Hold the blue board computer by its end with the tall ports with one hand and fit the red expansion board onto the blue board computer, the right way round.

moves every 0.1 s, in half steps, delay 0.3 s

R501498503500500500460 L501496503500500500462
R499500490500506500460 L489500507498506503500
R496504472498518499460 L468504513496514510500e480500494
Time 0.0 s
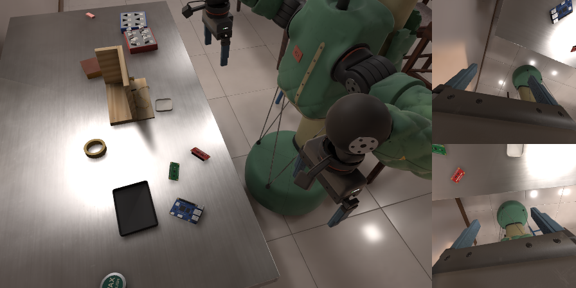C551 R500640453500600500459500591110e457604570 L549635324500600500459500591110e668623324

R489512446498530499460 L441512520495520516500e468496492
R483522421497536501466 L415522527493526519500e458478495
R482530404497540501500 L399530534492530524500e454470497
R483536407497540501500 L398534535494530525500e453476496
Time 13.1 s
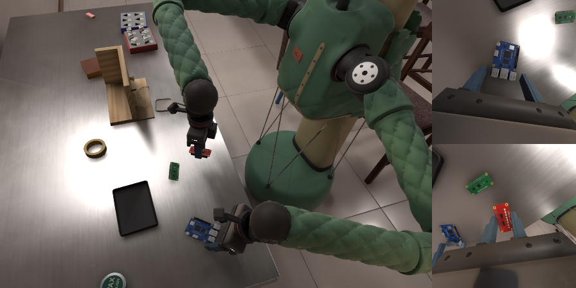C551 R489683386500600498504502600029e461619511 L500697330447582522538500592072e652681318

R503492462503432502500e521526444
R503494462502432504500e523524444
R503496462502430504500e525524445
R503496462501430503500e524524447
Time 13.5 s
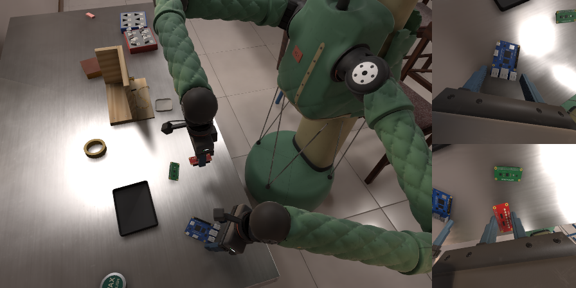C551 R490681378500600500459500591029e465622501 L500697330447582522538500592072e652681318

R501496461501430503500e525522449
R501496461501430503500e526524448
R503498462501432503500e527522449
R504500460500432504500
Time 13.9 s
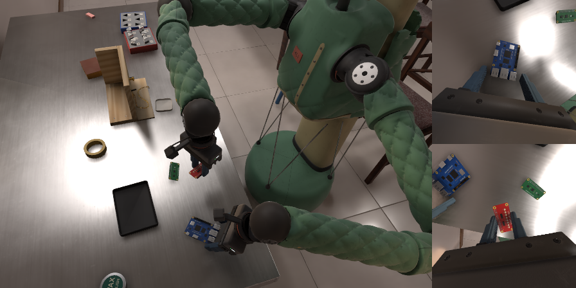C551 R490681368498600501415497552029e469625492 L500697330447582522538500592072e652681318

R501502461500430504500
R503502462500432504500
R503504462500434504500e529520457
R503504462498432503500e529518457
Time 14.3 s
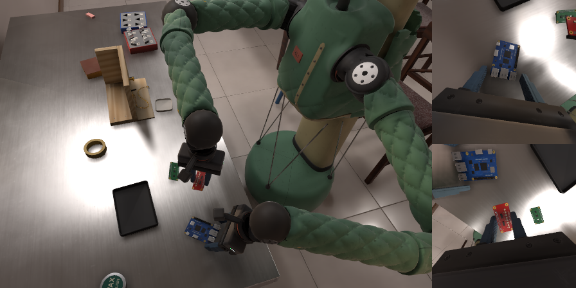C551 R490682358495600500400495502029e473629484 L500697330447582522538500592072e652681318

R503506462498432503500e527526460
R503510462498432503500e527530460
R503512462496430502500e525532464
R503516464496432502500e525532464
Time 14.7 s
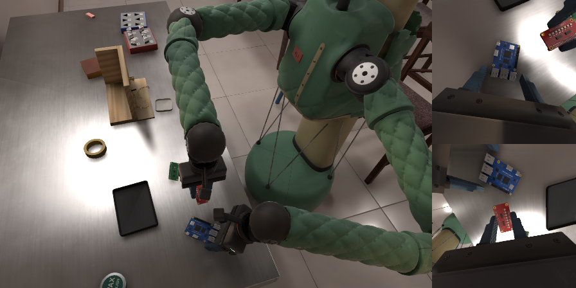C551 R490683350494600497409493458029e478631477 L500697330447582522538500592072e651681318

R503520469496434502500
R504520474496442502500
R502520482496464502500
R501520491497484501500
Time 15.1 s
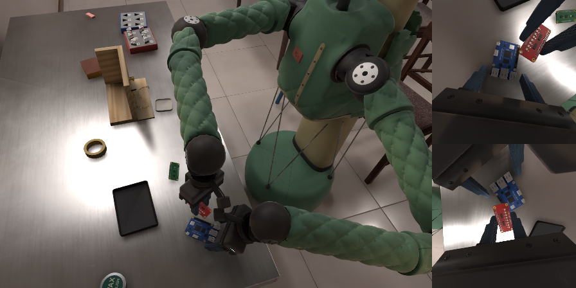C551 R491687341495600492442491419029e481636472 L500697330447582522538500592072e651681318

R501512498
R502506501
hold
hold
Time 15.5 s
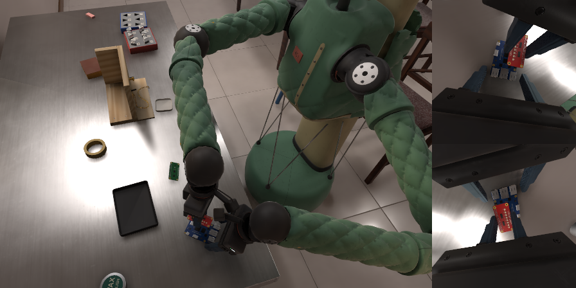C551 R491692337496599489463489408029e482640470 L500697330447582522538500592072e651681318

hold
hold
hold
R502496504
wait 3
L501496503500498500460
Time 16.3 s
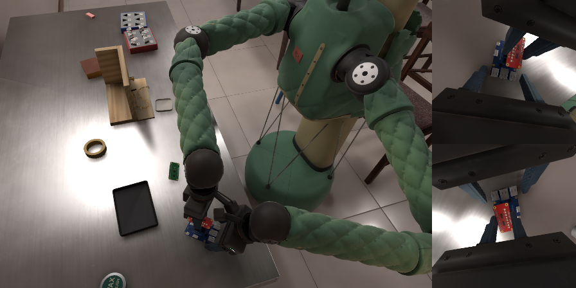C551 R491693337496599489463489408029e482641470 L500697330447582522538500592072e651681318

L501496503500498500460
L501496503500500500460
hold
hold
hold
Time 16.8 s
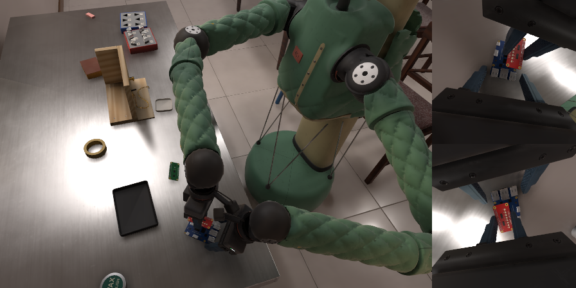C551 R491693337496599489463489408029e482641470 L500697330447582522538499593072e651681318

hold
L502496501500500500460
L502496501500500500490
L501496503497500501490
L501496503497500501490
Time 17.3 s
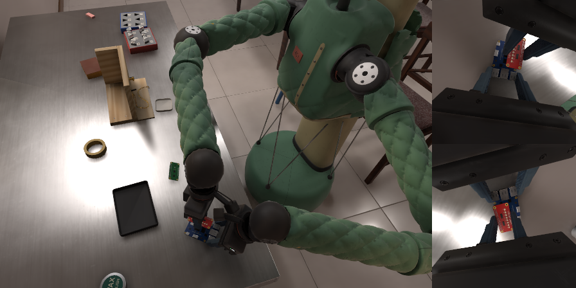C551 R491693337496599489463489408029e482641470 L500697330447582522538499593049e651681318

L502496504500500500500
hold
hold
hold
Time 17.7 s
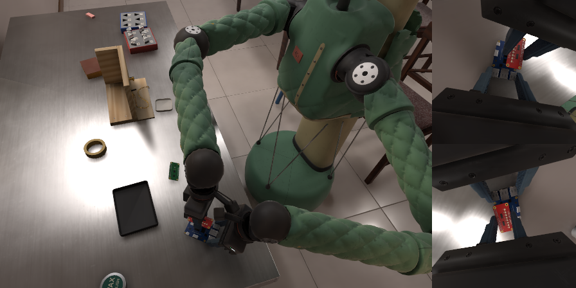C551 R491693337496599489463489408029e482641470 L500697331447582522538500593049e652681318

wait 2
R502500504502500501500
R502504504503500499500
R502506504
R501506503
R501504503
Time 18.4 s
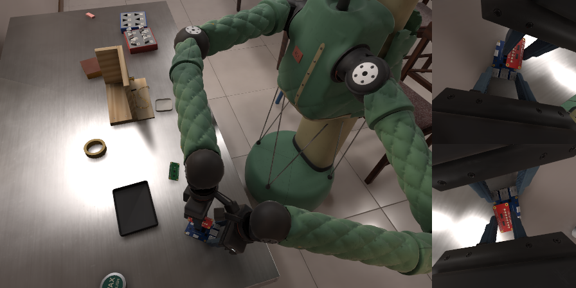C551 R491694338496600491463490408029e482641470 L500697331447582522538500593049e652681318

hold
R502500504
hold
R501498503
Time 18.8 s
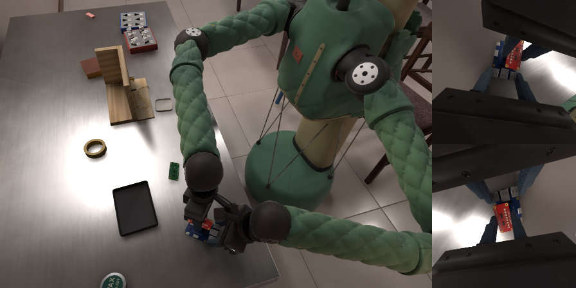C551 R491695338497600491463490408029e482642470 L500697331447582522538500593049e652681318

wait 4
R502502504
R502504504
R501504503
R501504503
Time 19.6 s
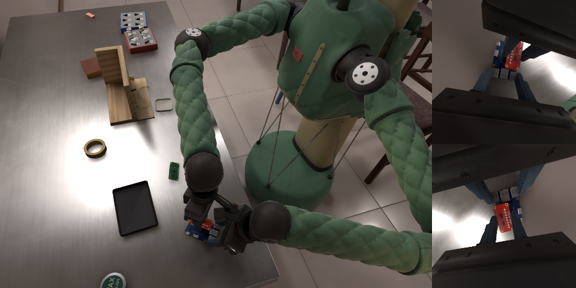C551 R491696338497600491462490408029e482643470 L500697331447582522538500593049e652681318

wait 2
R501500503500500500510
R501498503500500500515
hold
R502496504
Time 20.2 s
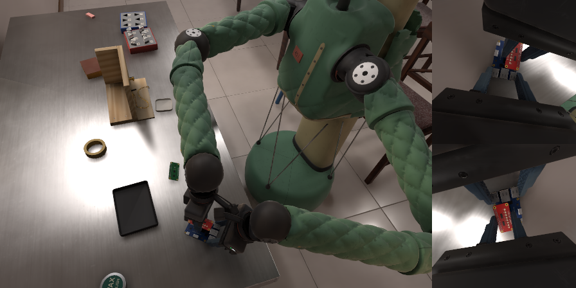C551 R491696337497600491462490408029e482643469 L500697331447582522538500593049e652681318

R502494504 L501496503
hold
R501488503502500501500e518498483
R502482504503500499500
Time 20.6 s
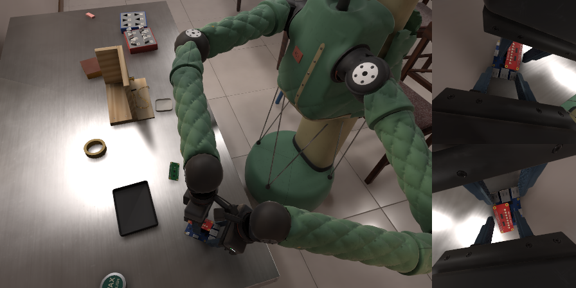C551 R491696338497600491462490408044e482643470 L500697330447582522538500593049e652681318

R504478505507500497500
R502480508508500495460
R504482512507500497460
R506490518508500498460
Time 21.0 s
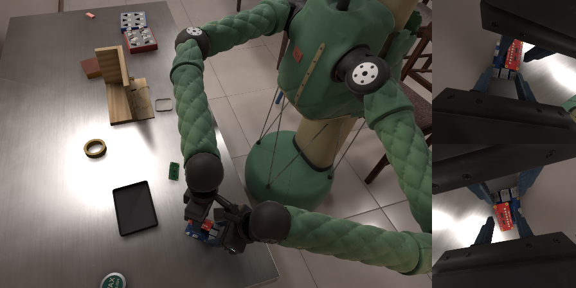C551 R491694338497600493462492408044e483641468 L500697330447582522538500593049e652681318

R505498515507500497465
R505504510504500498500
R502506508
R501506506
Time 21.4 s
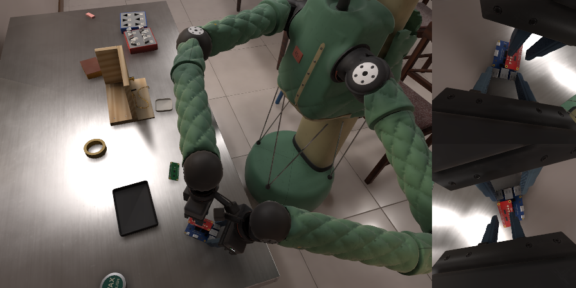C551 R492692340500600499462499407003e484640468 L500697331447582522538500593049e652681318

R501508503
R501508503
R501510503
R501514503
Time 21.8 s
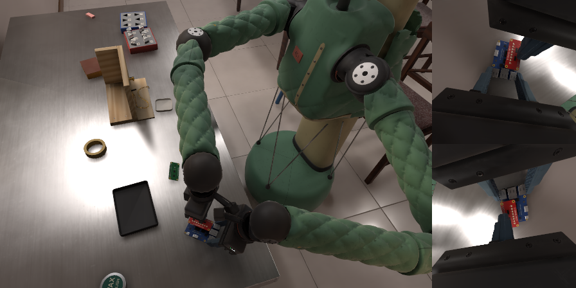C551 R493694341500600500462500407000e484641468 L500697331447582522538500593049e652681318

R501522503
R501526503
hold
hold
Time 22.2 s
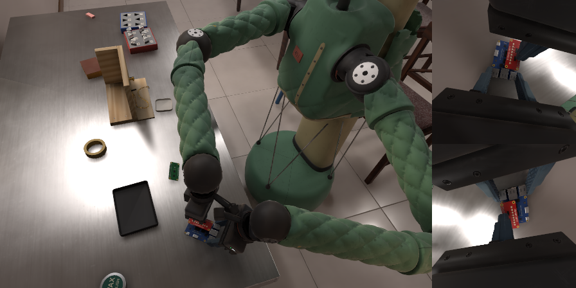C551 R493695341500600500462500407000e484642468 L500697331447582521538500593049e651681318

R501506503
R501494503502500501540e516502482
R498488499500500500540e517496485
R499484494500500500540
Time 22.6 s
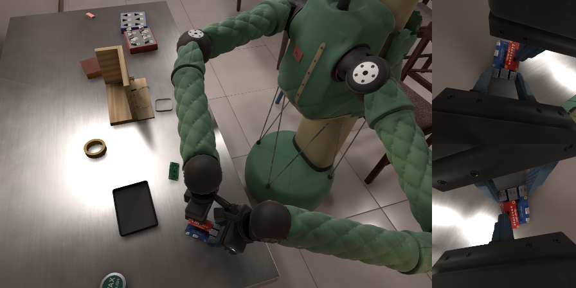C551 R493696341500600500462500407000e484643468 L500697331447582522538500593049e651682318

R498488492500500500521
R497494489500500500506
R497498493
R500498500
